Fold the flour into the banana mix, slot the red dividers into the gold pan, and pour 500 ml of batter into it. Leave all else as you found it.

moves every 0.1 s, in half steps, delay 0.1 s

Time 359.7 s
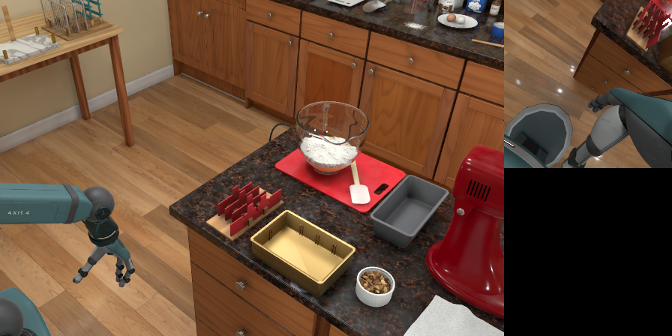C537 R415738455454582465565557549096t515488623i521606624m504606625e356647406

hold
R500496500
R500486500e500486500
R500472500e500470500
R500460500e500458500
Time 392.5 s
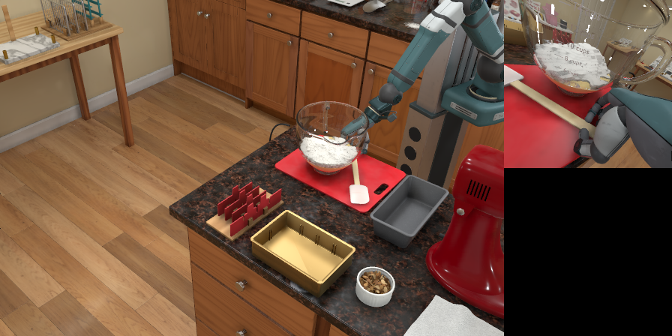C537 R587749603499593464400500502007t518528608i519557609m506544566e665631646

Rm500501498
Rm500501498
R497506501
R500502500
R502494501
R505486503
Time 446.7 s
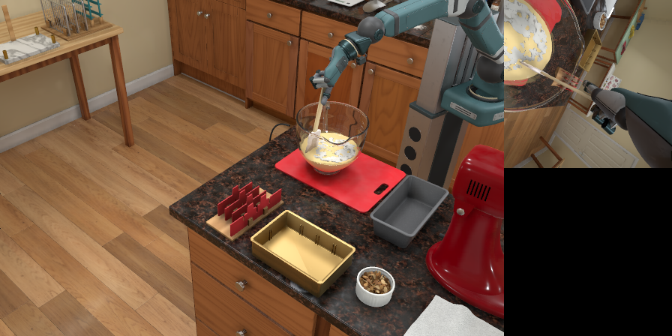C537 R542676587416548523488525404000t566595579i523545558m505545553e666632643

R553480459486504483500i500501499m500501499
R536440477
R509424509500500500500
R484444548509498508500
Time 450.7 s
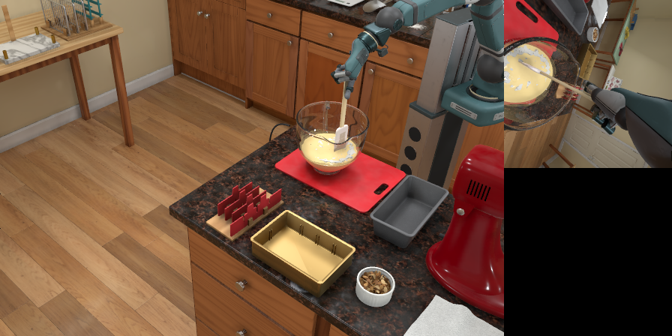C537 R558675591422558525487523404000t566595579i522545559m505545554e677623648

R452504540513496514500i501502496m500503499
R448460540514496517500
R464430519i500501499m500501499
R489424491501498503500m500501500
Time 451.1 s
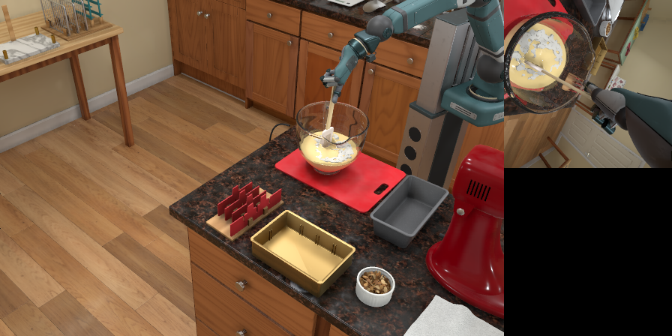C537 R549676598417549527487530405000t566595579i523546558m505545554e673625649

R508450449490500494500i500501499
R516488419481504489500i500501499m500501499
R511528419484504488500
R507554439488502493500
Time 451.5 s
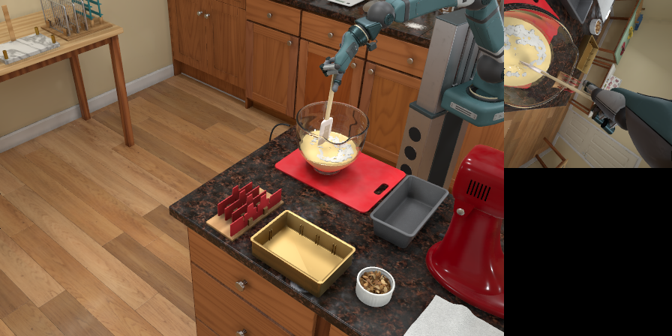C537 R549667587419554523487523403000t566595579i523546559m505545554e671628644

R497568473496500500500i501502496m500503498
R482562504503498506500
R458528529511496513500m500502499
R443486544514496519500i500501499m500501500
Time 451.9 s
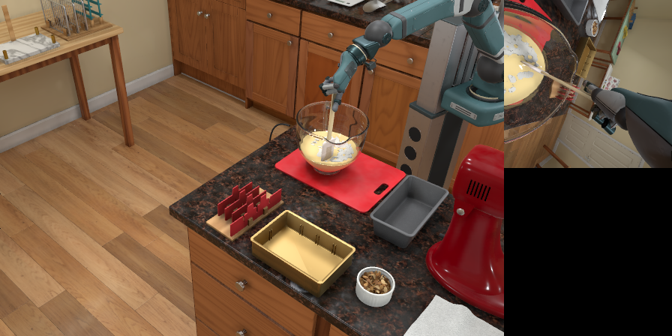C537 R548679583419554522487521403000t566595579i523546558m505545553e668630642

R457444536512496516500m500501499
R487420518
R533436498496502495500m500501499
R565476486488506484500i500502496m500503499
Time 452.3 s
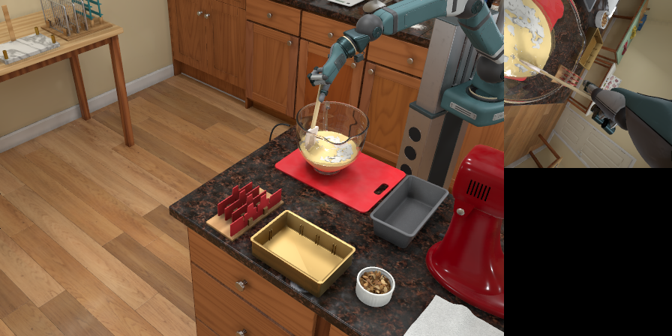C537 R540670589414545524488527404000t566595579i523546559m505545553e666632644

R573516484488506480500
R561546486492506482500i500501499m500501500
R531570494i500501499m500501499
R499580506502500501500
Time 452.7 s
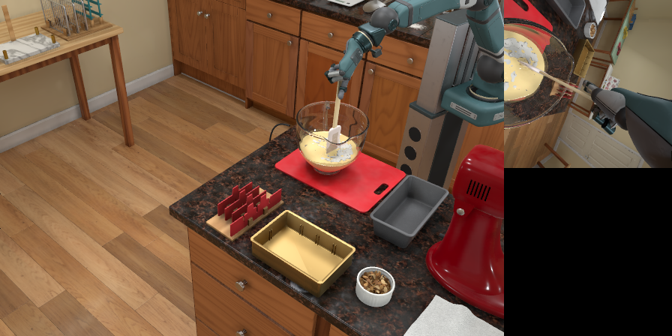C537 R554671586421556523487521403000t566595579i523546558m505545553e673626645

R464556528510496510500
R441516545515494518500i501502496m500503499
R440464546514496519500i500501499m500501499
R454430536512496516500
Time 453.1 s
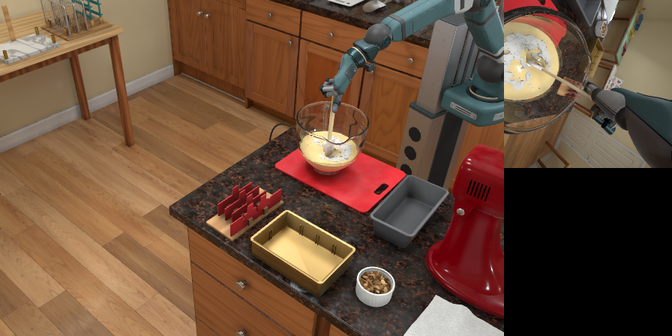C537 R548682591417551525487526404000t566595579i523546559m505545553e670628645

R485420514506498506500i500501498m500502499
R516432493497502496500i501502496
R549462466487504486500
R567498450482506479500i500501499m500501500
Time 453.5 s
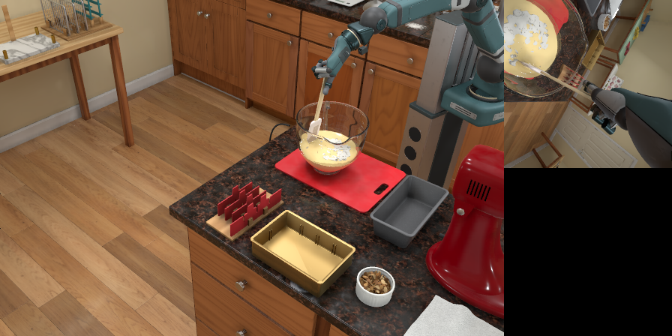C537 R545666593415547525487528405000t566595579i523546558m505545553e671627646

R557538456486506481500i500501499m500501499
R536562477491504488500
R521560507500502496500
R512540536506500501500i500502497m500503499
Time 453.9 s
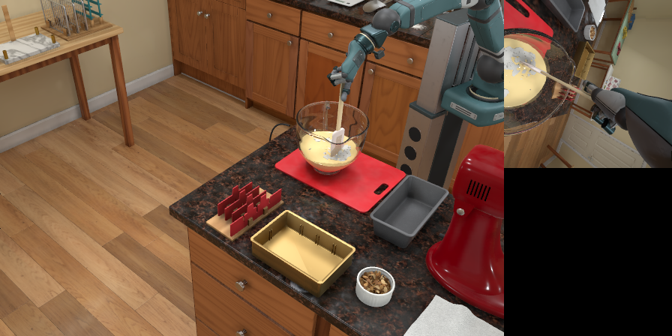C537 R555674586422558523487521403000t566595579i523545559m505544553e674626645

R482516552513498510500i500501498m500502499
R451500550516494516500
R431494509511494518500i500502497m500503499
R435496464500496512500
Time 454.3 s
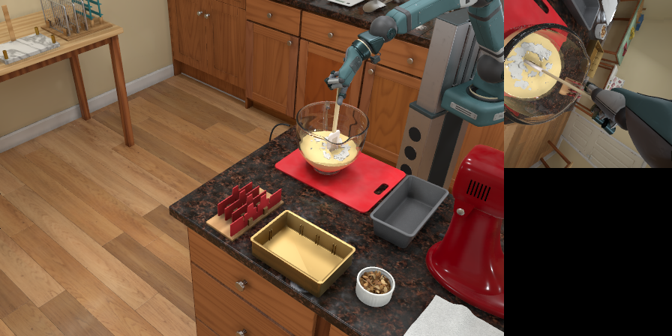C537 R552678595418552526487527405000t566595579i523545558m505545553e674625648

R478502437489500499500m500502499
R526506437484504488500i500501499m500501499
R560498467486506483500
R567486499493504484500
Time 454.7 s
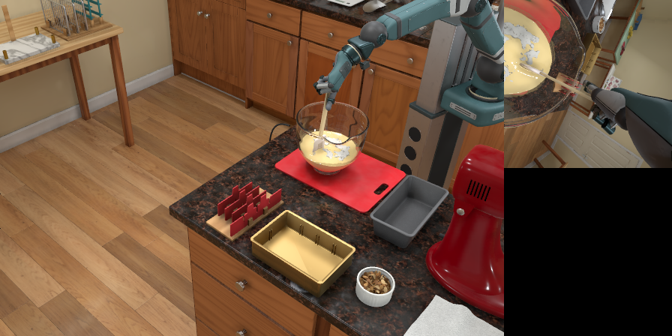C537 R548679584419554523487521403000t566595579i522546558m505545553e670629643

R544456511498502492500i501502496m500503499
R513430510501500498500
R486436513505498503500
R473462519508498507500
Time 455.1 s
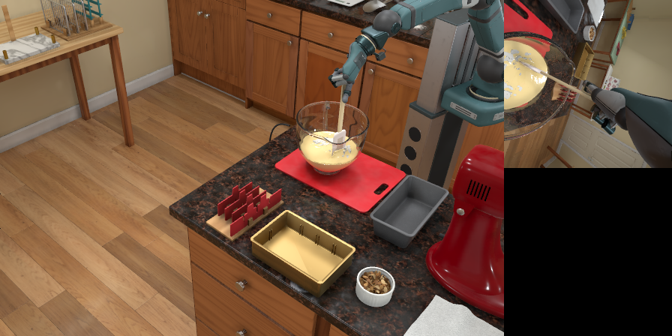C537 R555668586422558523487521403000t566595579i523545558m505545554e674626645

R480484516
R493494505501500503500
R500500500i500502498m500502498
hold
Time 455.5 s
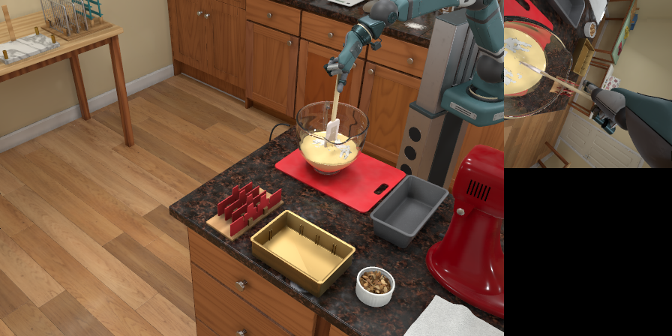C537 R552665588420555524487523404000t566595579i523545558m505545554e673626646

hold
Rm500502499
hold
R497500510502500501500
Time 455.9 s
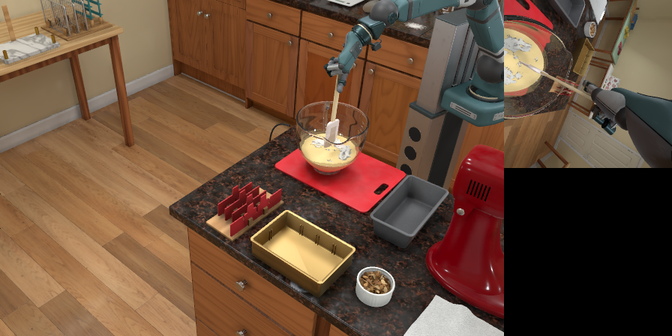C537 R552665589420555524487523404000t566595579i523546558m505545553e673626646

R491500532506498506500
R490514547511498509500
R491542548509498508500
R499566530505500503500
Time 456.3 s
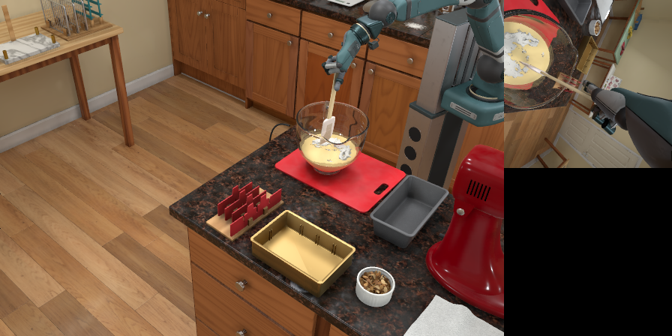C537 R550666594418551525487527405000t566595579i523546558m505545553e674625648

R515576502500502496500
R536556477492504489500i500501499m500501500
R555514460487506481500
R553468459486506483500i500501498m500501499
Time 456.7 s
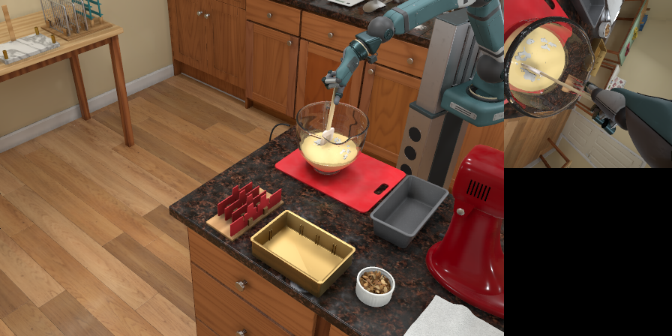C537 R553680596419552526487527405000t566595579i523546558m505545553e675624648

R525430473i500501499m500501500
R480426486499498502500
R434448491506494515500m500501499
R414486490507494520500
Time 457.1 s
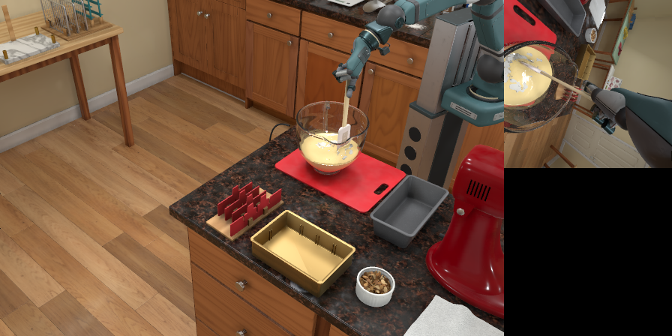C537 R558669590422558524487522403000t566595580i522545559m505545554e677623647

R418518491507494520500
R448546491i501502496m500503498
R485570489500498504500
R523566479494502494500m500503499
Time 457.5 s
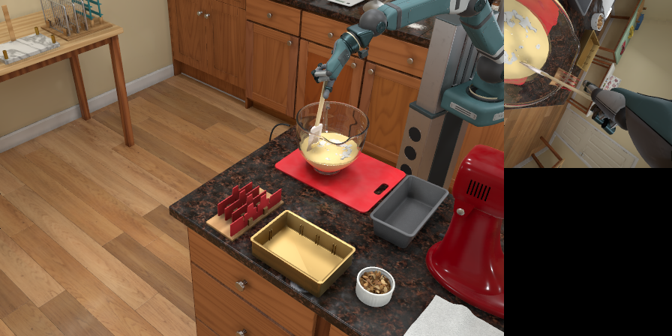C537 R542671588416548524488526404000t566595580i523546559m505545553e666631643

R555532460486504485500m500502499
R558488457485506482500i500501499m500501499
R539442471491504488500
R507424504501500498500
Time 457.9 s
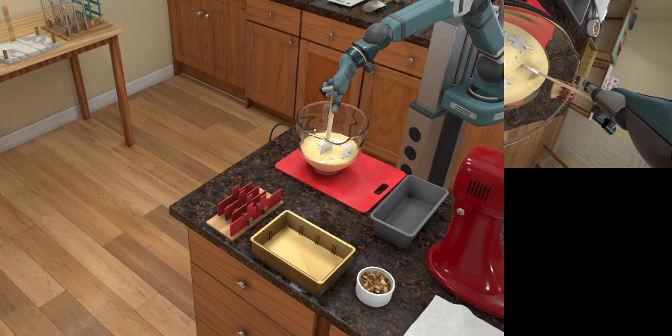C537 R550679582420556522487520403000t567594579i523545558m505545553e669630642

R478442543510498510500
R464476565514496515500
R465512563515496513500
R478546543511498509500i500503497m500503499
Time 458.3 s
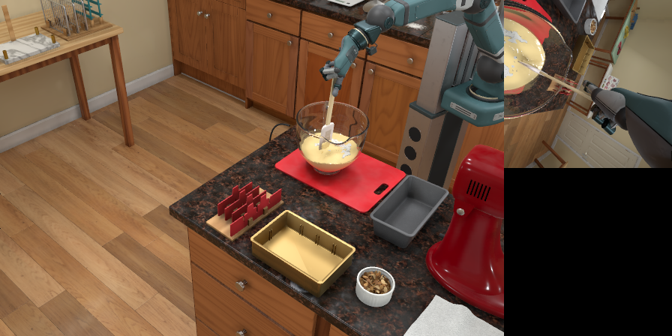C537 R547667588418551524487524404000t566595579i523545558m505544553e670628645

R496576516i500502497
R520576488496502495500
R551552462486504483500m500502499
R566506452482506479500i500501499m500501500
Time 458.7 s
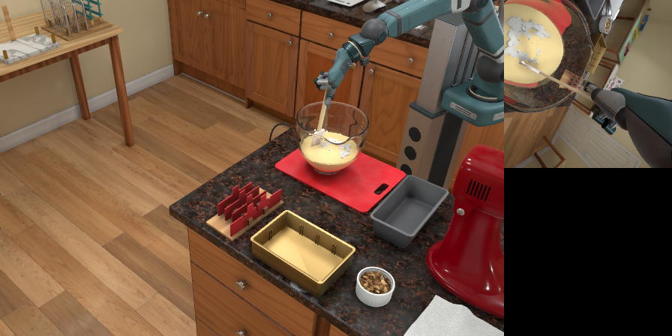C537 R546680592416549525487527405000t566595579i523546558m505545553e670628646

R558456457486506481500
R533428477m500501499
R500428509502500501500
R470444536510496510500
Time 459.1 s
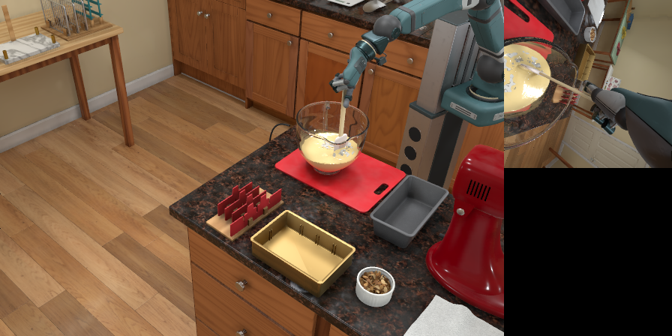C537 R557675585423560523487520403000t566595580i522546559m505545554e675625645

R451472559516494516500i501502496m500503499
R452510558516496516500
R470556536510498510500
R502578505502500501500
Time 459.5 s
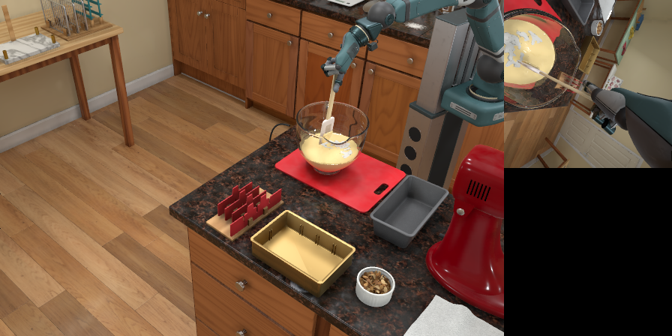C537 R549668595417550526487528405000t566595579i523546558m505545553e673626648

R532570479493502492500m500502499
R553532463486504485500
R558484457485506482500
R540446465490504485500i500501499m500501500
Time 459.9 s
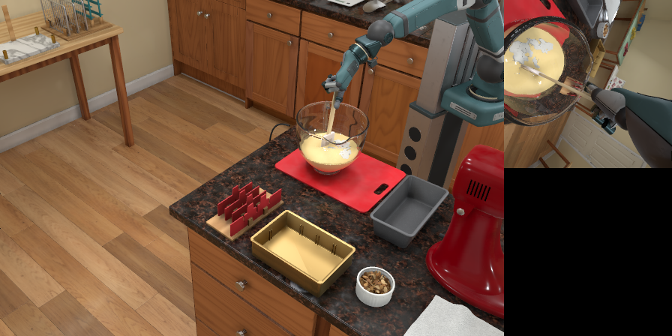C537 R555681591421556525487524404000t566595579i523545558m505545553e675624647

R505426482497502496500
R464432498502498508500m500501499
R427460512510494519500
R420500512512494520500
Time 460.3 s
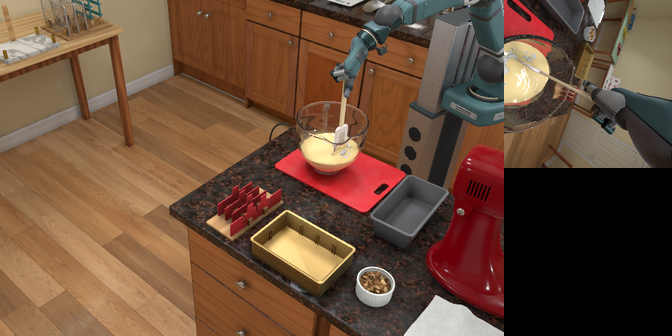C537 R555668588421557524487522403000t566595579i523545558m505545554e675625646

R441544508508496514500i500503497m500503498
R479568497
R516572484495500497500
R544548467488504489500m500503499
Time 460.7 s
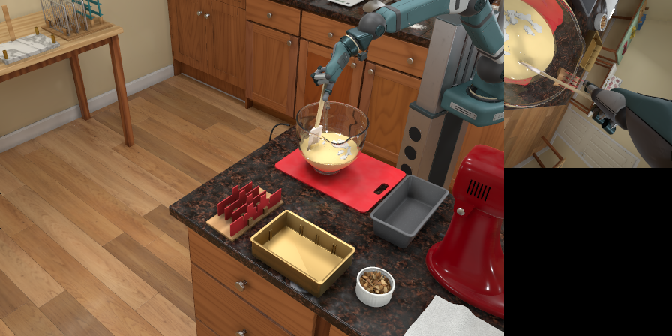C537 R543676590416548524488526404000t566595579i523546558m505545553e668630644

R559508455485506482500i501502497
R554462461486504483500
R530428480494502490500i500501499m500501499
R503422504501500498500i500501498
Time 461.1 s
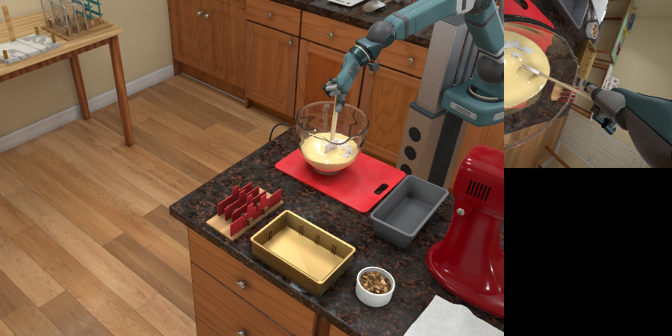C537 R553678583421558522487519403000t566595579i523546558m505545553e671628643

R485446523506498506500
R480472528508498507500i500502497m500503499
R487488518
hold
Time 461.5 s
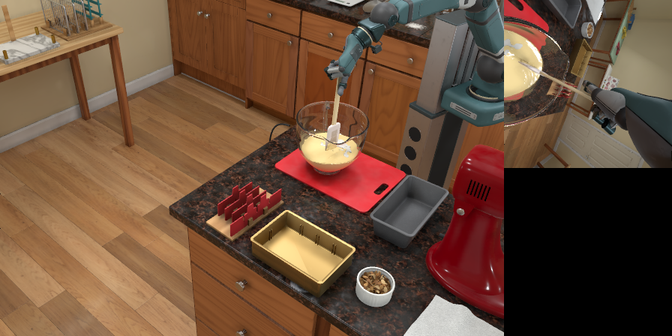C537 R551666586420555523487522403000t566595579i523546558m505545553e672627644

R500500500499500502500m500502499
hold
R502500501500500500500
hold
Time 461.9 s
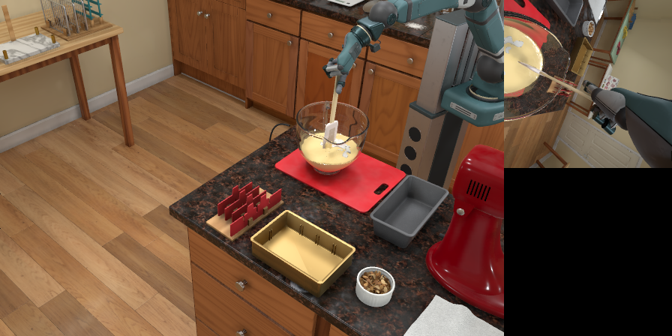C537 R551665587419555523487522403000t566595579i522546558m505545553e672627645

hold
R501502498
R510510490497500496500
R520526481495502493500
